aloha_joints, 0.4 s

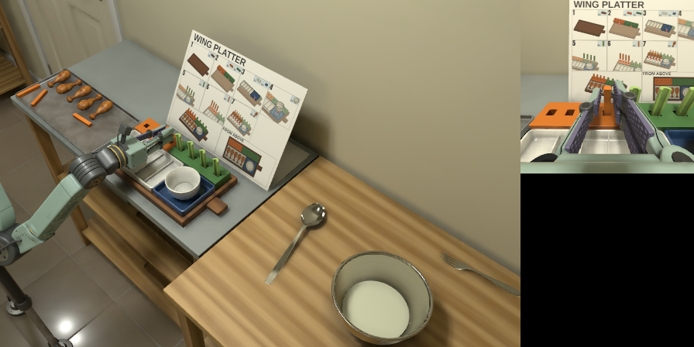R joints 116 33 -56 124 -103 62 -25, 619 -366 93, 99 0 -15, 0 -100 0, 20. Torso joints 604. Base. Camera 28 -1244 1035, 51 45 -74, 66 -75 0
[2.017, 0.569, -0.981, 2.168, -1.791, 1.084, -0.440, 0.17, 0.604, 0.000, 0.000, 0.000]

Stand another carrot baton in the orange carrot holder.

[2.003, 0.600, -0.909, 2.196, -1.762, 1.132, -0.392, 0.17, 0.604, 0.000, 0.000, 0.000]
